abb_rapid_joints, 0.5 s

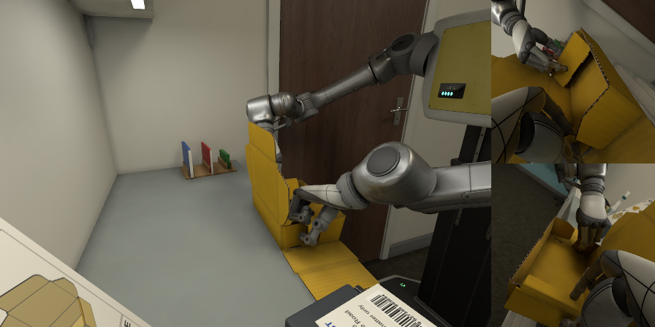R joints 42 46 -42 105 79 -65 -26, 620 -146 54, 1 3 -100, 24 97 4, 14, tips 16 32 133, 17 78 135, 6 47 77, -11 44 69. L joints 64 50 -92 104 28 -19 18, 653 57 27, 43 -7 -90, -13 98 -14, 0, tips 19 -45 122, 20 -58 124, 7 -49 68, -11 -47 60. Torso joints 766. Base. Camera 892 441 343, -30 -90 -32, -95 32 -2
T_ROB_R: MoveAbsJ [41.5,46.2,-41.9,104.9,78.7,-65.0,-25.9], vmax, fine, tool0;
T_ROB_R: g_MoveTo 14.1;
T_ROB_R: Set_thumb [15.7,32.2,132.7];
T_ROB_R: Set_index [16.9,78.5,134.9];
T_ROB_R: Set_middle [6.5,46.6,77.2];
T_ROB_R: Set_ring [-10.9,43.5,68.8];
T_ROB_L: MoveAbsJ [63.7,49.8,-92.0,104.1,27.8,-18.7,17.8], vmax, fine, tool0;
T_ROB_L: g_MoveTo 0.0;
T_ROB_L: Set_thumb [18.7,-44.9,122.0];
T_ROB_L: Set_index [19.8,-58.1,123.7];
T_ROB_L: Set_middle [7.2,-48.6,67.6];
T_ROB_L: Set_ring [-10.8,-46.7,60.5];
Set_torso [765.5];
Set_base [0.0,0.0,0.0];

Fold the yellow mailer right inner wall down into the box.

T_ROB_R: MoveAbsJ [41.5,46.3,-41.9,104.7,78.9,-65.0,-26.2], vmax, fine, tool0;
T_ROB_R: g_MoveTo 8.7;
T_ROB_R: Set_thumb [15.4,35.4,132.7];
T_ROB_R: Set_index [16.5,72.2,134.8];
T_ROB_R: Set_middle [6.5,46.7,76.3];
T_ROB_R: Set_ring [-10.9,43.6,68.1];
T_ROB_L: MoveAbsJ [63.4,49.7,-92.0,103.8,27.7,-18.6,17.8], vmax, fine, tool0;
T_ROB_L: Set_thumb [21.7,-63.9,113.0];
T_ROB_L: Set_index [22.9,-40.7,112.6];
T_ROB_L: Set_middle [7.2,-48.9,67.7];
T_ROB_L: Set_ring [-10.8,-46.0,60.8];
